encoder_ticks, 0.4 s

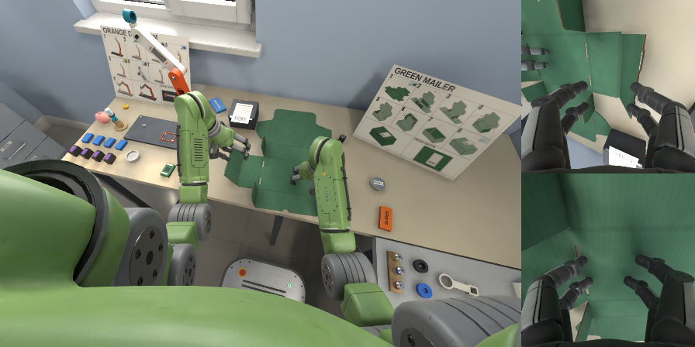R joints -17 -13 49 73 137 123 59, 495 -72 19, 17 3 -98, -9 100 2, 68, tips 18 -37 146, 18 47 145, -18 32 146, -18 -32 146. L joints 15 -1 37 87 135 161 21, 500 206 97, 14 -37 -92, -4 92 -38, 61, tips 19 40 146, 18 -38 147, -18 -38 147, -18 38 147. Torso joints 632. Base. Camera 92 18 722, 48 11 -87, 24 -97 0
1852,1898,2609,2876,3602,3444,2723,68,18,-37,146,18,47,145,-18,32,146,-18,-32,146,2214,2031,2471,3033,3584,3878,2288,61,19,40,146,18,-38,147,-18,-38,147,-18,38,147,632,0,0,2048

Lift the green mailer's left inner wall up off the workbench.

1843,1898,2593,2875,3600,3422,2742,53,18,-33,146,18,45,147,-18,33,146,-18,-33,146,2224,1987,2606,2950,3571,3929,2252,50,18,31,146,18,-38,147,-18,-38,147,-18,38,147,631,0,0,2047
